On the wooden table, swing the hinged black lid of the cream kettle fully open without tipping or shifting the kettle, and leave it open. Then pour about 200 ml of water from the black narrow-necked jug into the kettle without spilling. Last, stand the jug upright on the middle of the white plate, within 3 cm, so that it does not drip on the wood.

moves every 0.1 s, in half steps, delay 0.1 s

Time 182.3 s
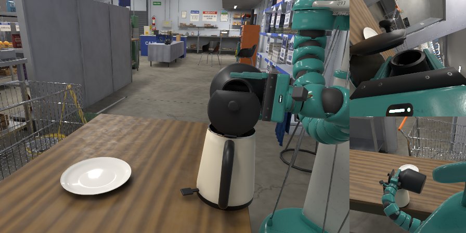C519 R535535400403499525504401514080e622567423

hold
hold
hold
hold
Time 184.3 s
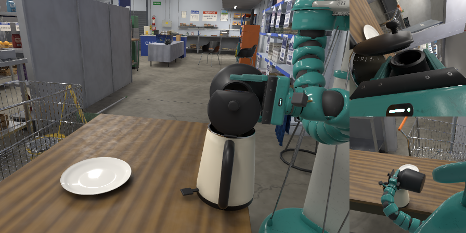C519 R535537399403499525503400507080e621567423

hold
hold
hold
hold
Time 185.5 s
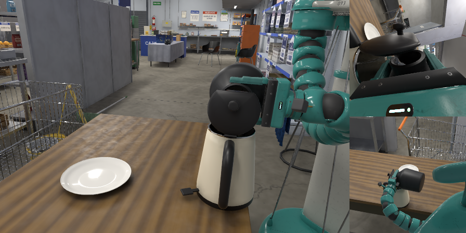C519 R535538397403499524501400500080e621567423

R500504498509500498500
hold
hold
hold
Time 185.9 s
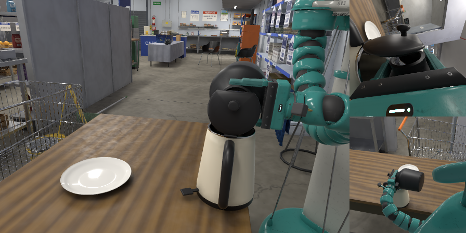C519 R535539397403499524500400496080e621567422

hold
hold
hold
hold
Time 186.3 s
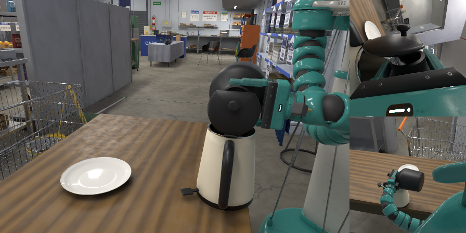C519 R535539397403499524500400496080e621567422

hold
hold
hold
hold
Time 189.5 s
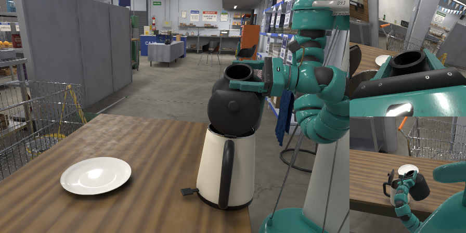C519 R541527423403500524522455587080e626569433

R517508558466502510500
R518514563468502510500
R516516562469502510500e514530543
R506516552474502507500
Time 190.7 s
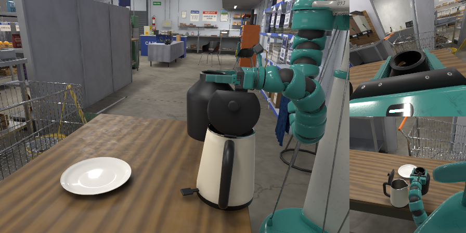C519 R524531438401500515515501599080e618575446

R437488480502488500500e461480492
R437488480502486500500
R437490480502486500500
R437490478502486500500
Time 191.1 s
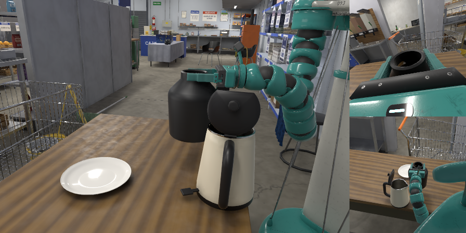C519 R510530434400500506506500600080e609572445

R439496476500484500500
R440496474500484502500
R440496474502484502500
R440500474502484500500
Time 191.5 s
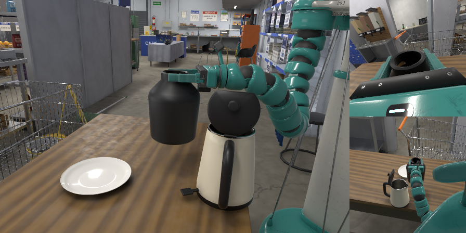C519 R495530429400499496496501600080e599569446

R440498474502484500500
R440498474502484500500
R440498472502484500500
R440498472500484500500
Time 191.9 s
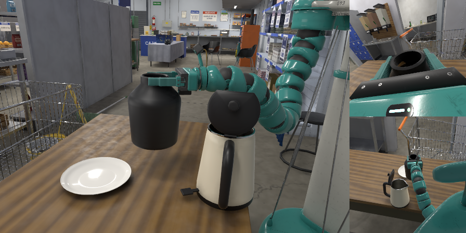C519 R481532423401500485485500599080e587567449

R440502472502484500500
R442502473502482500500
R442500473502482502500
R442502473500482502500
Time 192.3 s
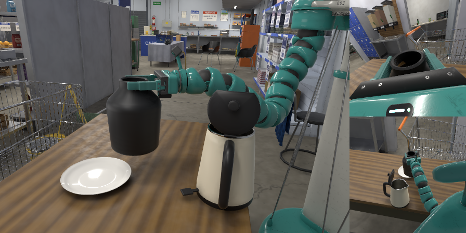C519 R467534417404500474474501596080e574565453

R442506473502482500500
R444506475502482500500
R446508475502482500500
R448518476502482500500
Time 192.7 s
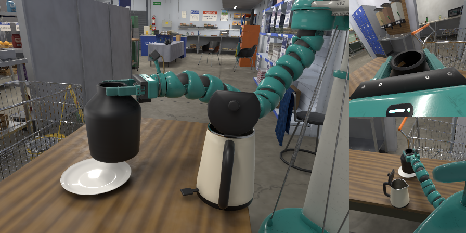C519 R454538412407500462462500593080e561561459

R451516478502482502500
R464528485502486500500
R478526490502490500500
R493528495
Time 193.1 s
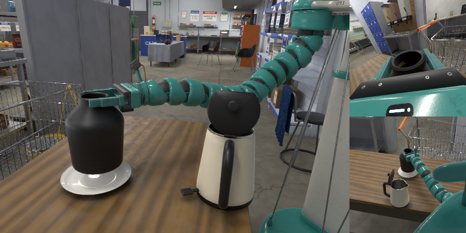C519 R444545408412500453453500588080e549556465

R500526498500498500500
R504516499
R504508499
hold
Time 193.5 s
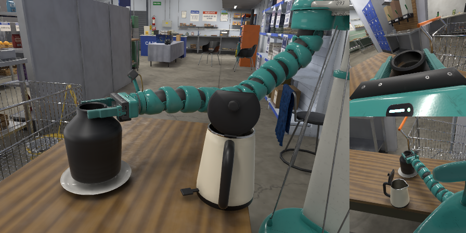C519 R443551407413500451451500587080e547558467

R504496501
hold
hold
hold
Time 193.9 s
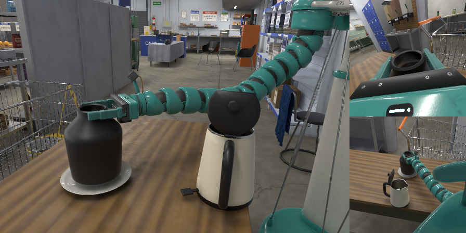C519 R443552407413500451451500587080e547559467

hold
R504490501
hold
R504490501
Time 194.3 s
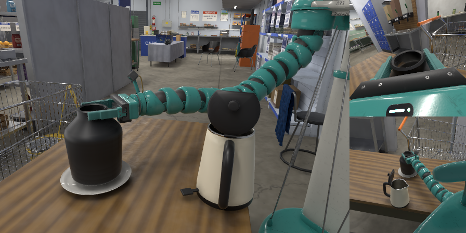C519 R443552407413500451451500587080e547559467

hold
hold
hold
R504494501
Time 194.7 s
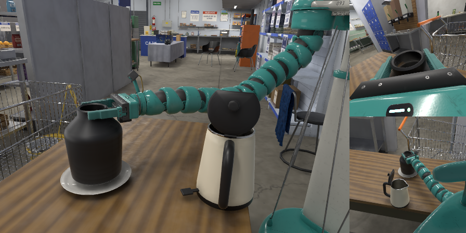C519 R443552407413500451451500587080e547559467

R504500501
R504504499
R504506499
R504504501
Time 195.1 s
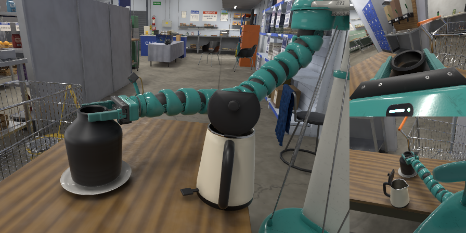C519 R443553407413500451451500587080e547559467

R504504501
R504504501
R504504501
R504502501
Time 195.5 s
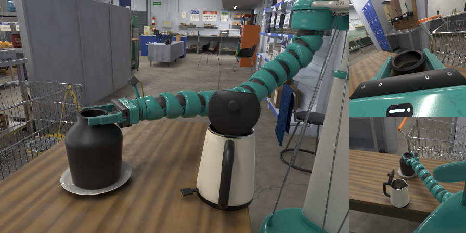C519 R443556407413500451451500587080e547561467

R504506501
R502494500
R504494501
hold
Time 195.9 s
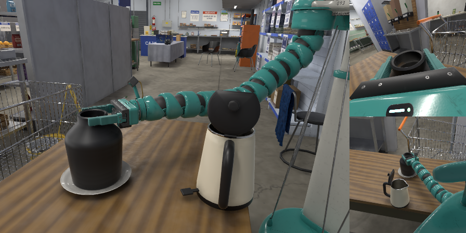C519 R443556407413500451451500587080e547561467

hold
hold
hold
R504492501500500500530
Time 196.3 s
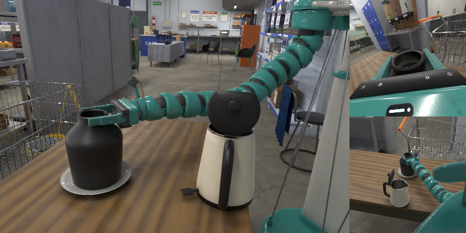C519 R443556407413500451451500587080e547561467

R504496501
hold
hold
R502502500500502500500
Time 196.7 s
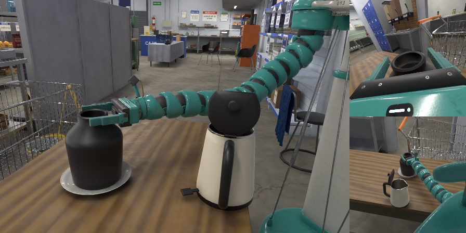C519 R443555407413500451451500587109e547561467

hold
hold
R504498501
hold
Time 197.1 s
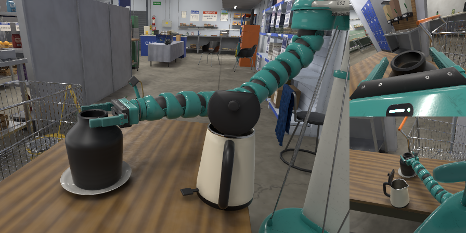C519 R443556407412500452452500588110e547561466

R509498504
R518496510
R535488517
R548482524
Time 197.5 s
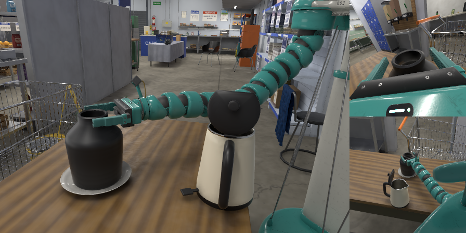C519 R445556409412500452452500588110e549563467

R559470530e558512505
R565460533e566502496
R559458532e560498487
R546456525
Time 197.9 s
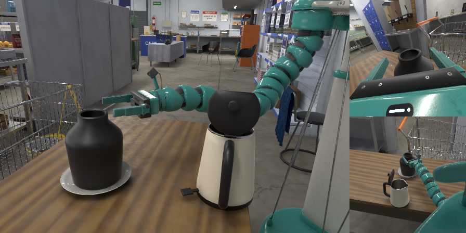C519 R458549415412500452452500588110e562565468

R530470514
R513486505
hold
R502498498
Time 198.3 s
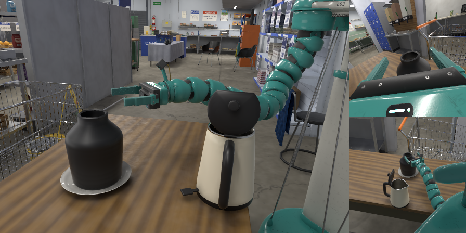C519 R462545419412500452452500588110e569564465

R504498499
hold
R493512493
R477536483
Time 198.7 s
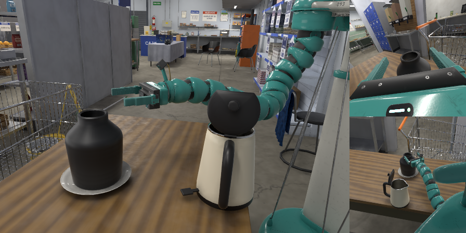C519 R462545418412500452452500588110e569564465

R463554479
R460556476
R456540473
R449520468
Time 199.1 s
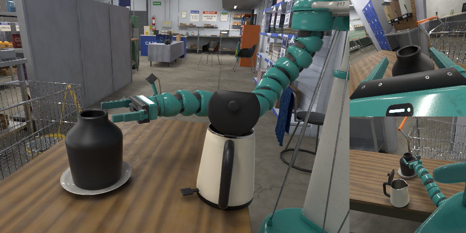C519 R455555414412500452452500588110e561567468

R448498472
R457494478
R474494487
hold
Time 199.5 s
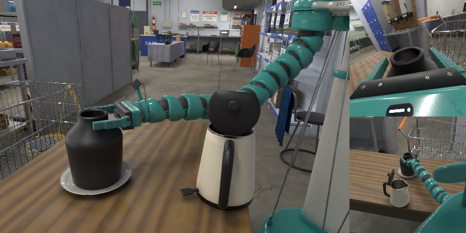C519 R444558408412500452452500588110e549564467

R500494498
hold
hold
hold
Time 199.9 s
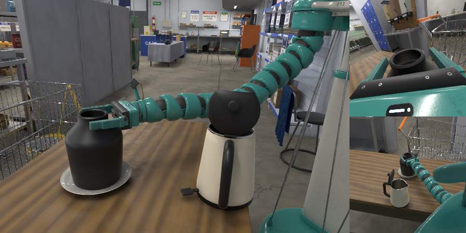C519 R443557407412500452452500588110e548563466

R504496501
R502498502
hold
hold
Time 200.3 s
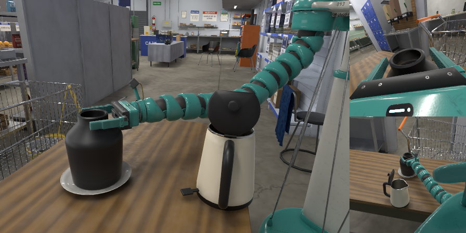C519 R443557408412500452452500588110e548563466

R504496499
hold
R504498501500500500460
R502498500500500500460
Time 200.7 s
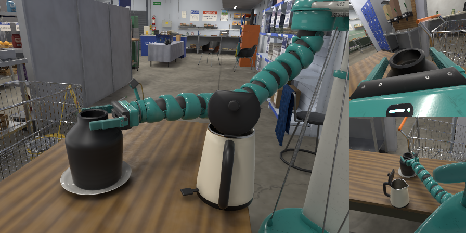C519 R443557408412500452452500588110e548563466

R502496500500500500460
hold
R504498499500500500460
R502500500500500500490
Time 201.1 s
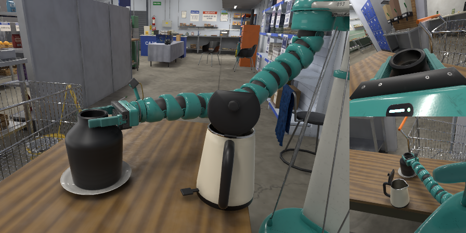C519 R443557407412500452452500588080e548562466

R502500500500500500490
R504500501500500500490
hold
hold
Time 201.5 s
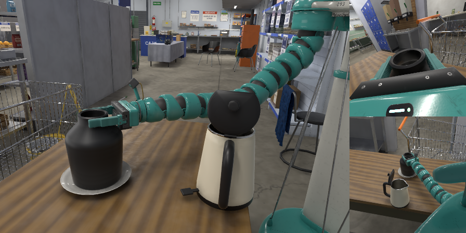C519 R443557407412500452452500588080e548562466

hold
hold
R502492500
R502484500
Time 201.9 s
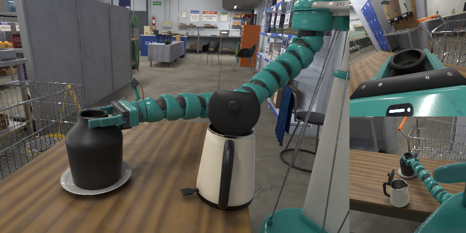C519 R443557407412500452452500588080e548563466

R504470501
R506456501
R516448503499504504500
R527452509499508504500e523502486
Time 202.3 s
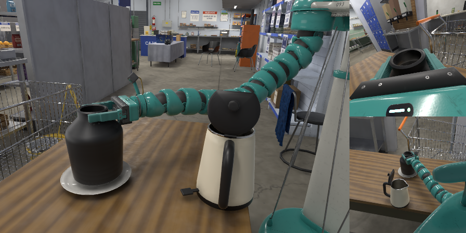C519 R443554408412501452452500588080e548560466

R544458513497512504500e543516480
R555460519497514504500
R563470522498516502500
R565474523497518504500
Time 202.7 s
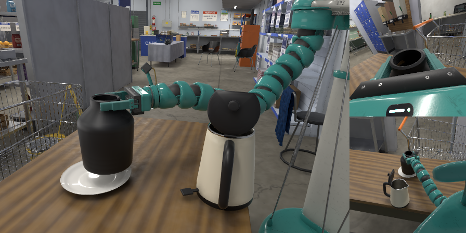C519 R452546411408502460460500592080e556563463

R567478523497518504500
R567482523497518504500
R564478525497518504500
R564482525497516504500
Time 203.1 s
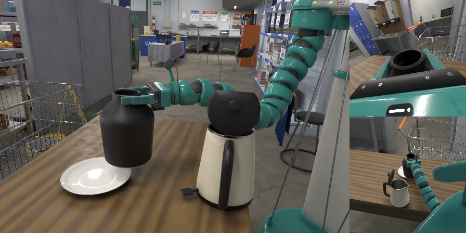C519 R466544417404501472472500596080e570569458

R567480523499516504500
R567482523499516504500
R567486523499514504500
R566482525497514504500
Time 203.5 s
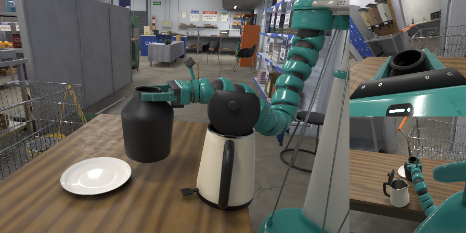C519 R480542423401501483483500599080e583573454

R567484523500516502500
R567482521499516504500
R567486521499514504500e553512490
R567482521497512504500e553508490
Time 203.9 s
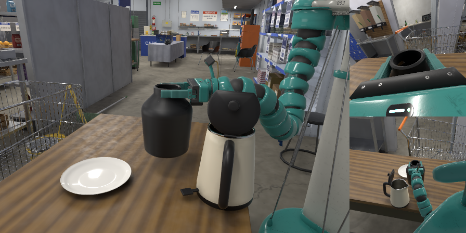C519 R494541428400501493493499600080e594576452

R567484521497512504500
R569486522499514504500
R569484522499514504500
R570484520499512504500
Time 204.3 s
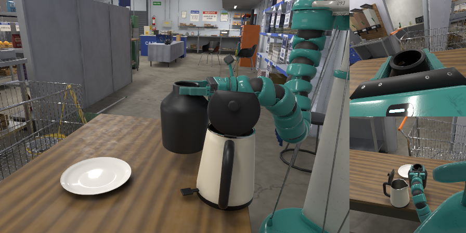C519 R508539434400501502502500600080e605578451

R570486518500512502500
R570482516499512504500
R570482518499514504500
R570484518499512504500
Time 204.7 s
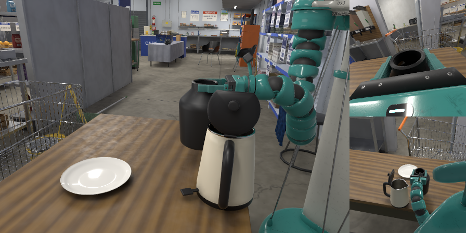C519 R522538438401501511511499599080e614580452

R570484518499512504500e539508499
R570486516499512504500e537506499
R564486515499512504500e531506500
R557484513499510504500
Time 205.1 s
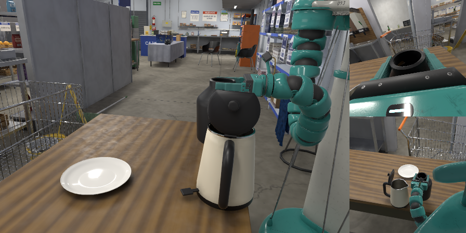C519 R536537442402501519519499598080e622581452

R547488511499508504500
R539486508499506504500
R531488506
R524488503499502504500
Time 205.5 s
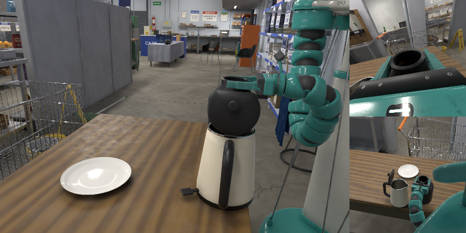C519 R545537445403502525525499597080e627582452

R514488501
hold
hold
hold
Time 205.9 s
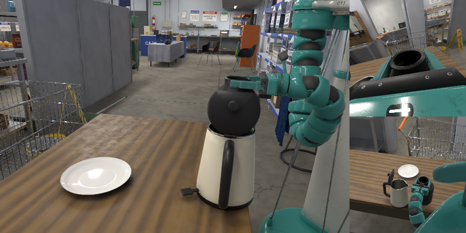C519 R547536445403500525525500597080e628582452

hold
R504492499
R505492497
hold
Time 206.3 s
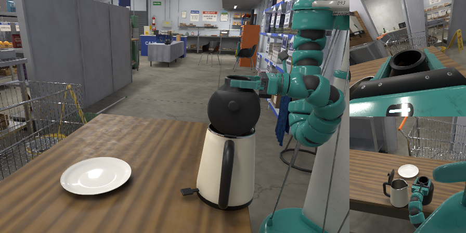C519 R547536445403500525525500597080e628582452

hold
hold
R500486488506502499500
R497478475515502499500
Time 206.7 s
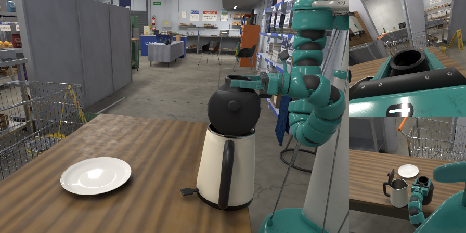C519 R547536445403500525525499597080e628582452

R492470458521498496500
R488470447528498493500
R489466441532498492500
R489468441534498492500
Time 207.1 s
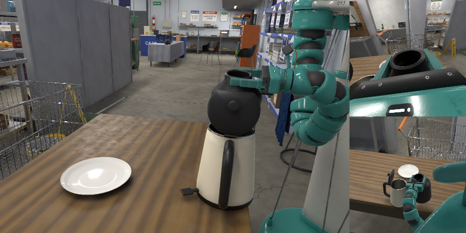C519 R544530435404500527526481595080e626577444

R489476443534498492500
R488480445534496492500
R491488451536496491500
R492492458536498491500
